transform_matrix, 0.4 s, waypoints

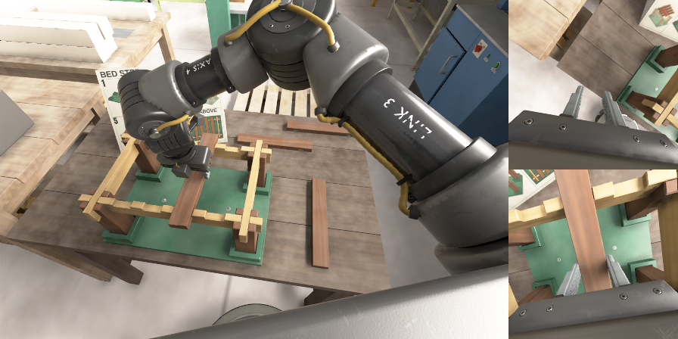R 512 76 195, 23 -8 -97, -31 -95 0, 45. L 478 534 256, 34 3 -94, 9 -100 0, 36. Base. Head -10 53. Camera 123 -12 699, 59 -10 -80, -17 -98 0
right matrix: 0.922 -0.314 0.228 0.512 -0.304 -0.950 -0.078 0.076 0.241 0.003 -0.971 0.195; gripper: 0.045
left matrix: 0.938 0.087 0.337 0.478 0.082 -0.996 0.026 0.534 0.338 0.003 -0.941 0.256; gripper: 0.036
base: 0.000 0.000 0.000
head: -0.175 0.926

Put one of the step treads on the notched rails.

right matrix: 0.922 -0.314 0.228 0.512 -0.304 -0.950 -0.077 0.076 0.241 0.002 -0.971 0.183; gripper: 0.031
left matrix: 0.938 0.082 0.336 0.478 0.077 -0.997 0.028 0.534 0.337 0.000 -0.942 0.256
